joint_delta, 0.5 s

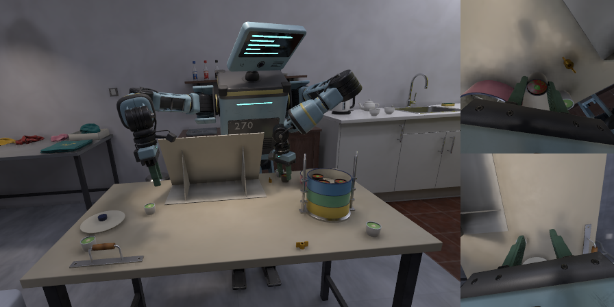R joints 130 53 -115 76 -69 80 -80, 561 -398 985, -2 14 -99, 99 14 0, 50. L joints 128 17 -129 128 88 -60 45, 306 110 857, -7 13 -99, -86 -50 0, 39. Torso joints 441. Base. Camera 1328 -186 1287, -96 5 -29, 6 100 -5

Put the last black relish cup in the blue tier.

R501500500500500500500500 L595588559474644424357496 B500500500
